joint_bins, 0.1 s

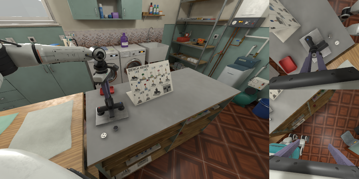R joints 10 132 23 109 -38 102 -150, 290 -332 431, 0 0 -100, 0 -100 0, 128. L joints 117 56 -122 90 -75 81 136, 489 361 172, -1 0 -100, -96 -29 1, 21. Torso joints 375. Base. Head 22 38. Camera 150 33 557, 73 30 -61, 38 -93 0

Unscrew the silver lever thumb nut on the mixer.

128 128 128 128 128 128 128 255 129 127 127 129 127 128 166 71 128 128 128 128 128 128
